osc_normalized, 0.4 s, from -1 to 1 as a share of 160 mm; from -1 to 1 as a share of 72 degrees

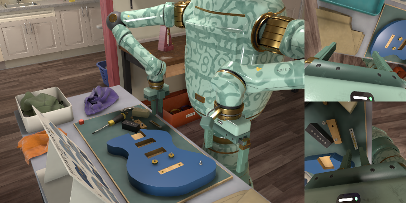R 212 -222 98, 0 1 -100, -100 -7 0, 24. L 353 351 265, 0 -1 -100, -1 -100 1, 110. Base. Camera 818 800 733, -44 -78 -44, -86 51 -3

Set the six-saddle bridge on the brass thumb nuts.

[-0.018, -0.055, -0.067, 0.005, -0.001, 0.040, 0.56, 0.000, 0.000, 0.000, 0.000, 0.000, 0.000, -1.00, 0.000, 0.000, 0.000]
